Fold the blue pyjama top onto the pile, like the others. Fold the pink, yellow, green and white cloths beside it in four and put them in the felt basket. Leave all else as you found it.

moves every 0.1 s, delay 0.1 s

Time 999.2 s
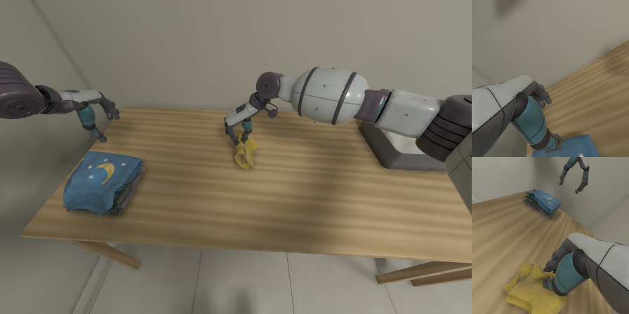C549 R500627386504600500400504504005t522538654i531564655m506563656e612557320 L392595370500599514502514401080t521492653i530392654m506392654e329533240 E500549

hold
R502497500500500501500
R504494500
R506490500500500501500
R507487499e506493497
R507486499500500502500e507492497
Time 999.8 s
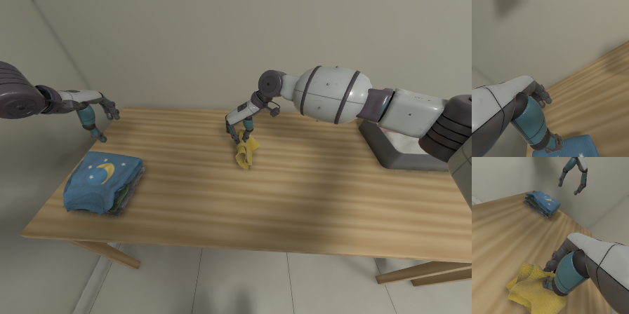C549 R502625386503600500400503504005t522538654i531564655m506563656e613556319 L392595370500599514502514401080t521492653i530392654m506392654e329533239 E500549

R507486500
R508488500
R508486500500500501500
R508487500
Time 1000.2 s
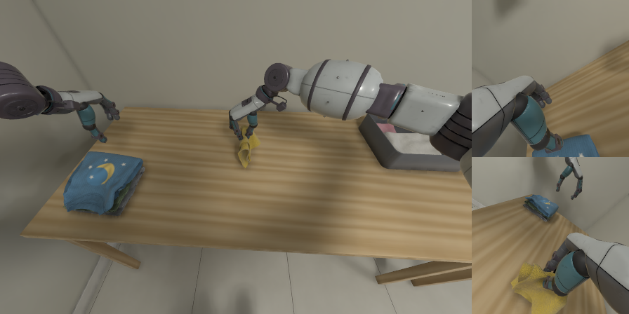C549 R505620386501600500400501504005t522538654i531564655m506563656e616554318 L392595370500599514502514401080t521492653i530392654m506392654e329533240 E500549

R507487499
R507486499
R507486500
R508487500
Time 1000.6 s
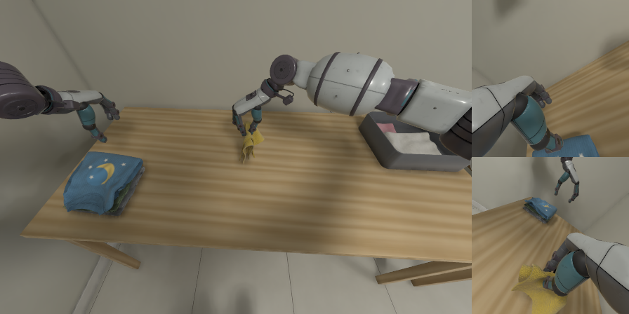C549 R508614386501600500400501504005t522538654i531564655m506563656e619552316 L392595370500599514502514401080t521492653i530392654m506392654e329533240 E500549

R508487500
R506489500e504493498
R504492500e502493499
hold
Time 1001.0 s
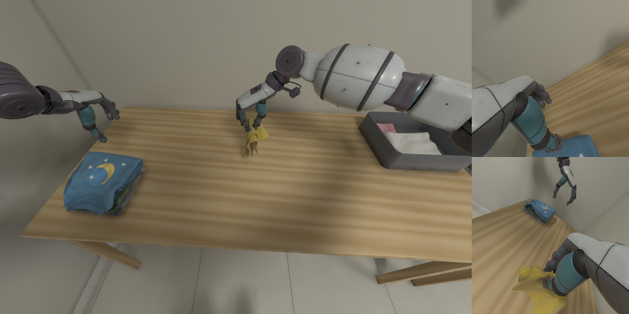C549 R511608386501600500400501504005t522538654i531564655m506563656e621549315 L392595370500599514502514401080t521492653i530392654m506392654e329533240 E500549

hold
R500501500
hold
hold
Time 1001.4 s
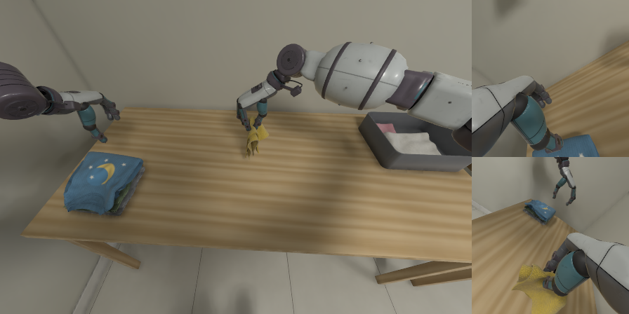C549 R511608386501600500400501504005t522538654i531564655m506563656e622549315 L392596370500599514502514401080t521492653i530392654m506392654e329533240 E500549

hold
hold
hold
hold
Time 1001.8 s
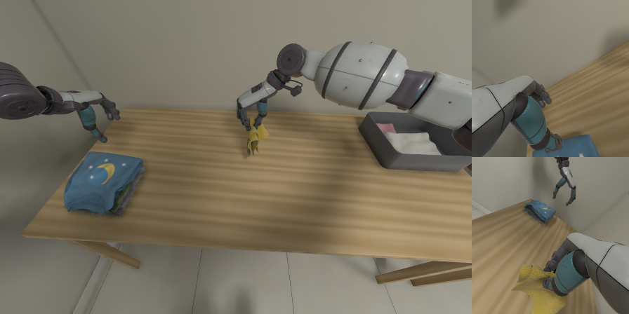C549 R511608386501600500400501504005t522538654i531564655m506563656e622549315 L392596370500599514502514401080t521492653i530392654m506392654e329533240 E500549

hold
hold
hold
hold
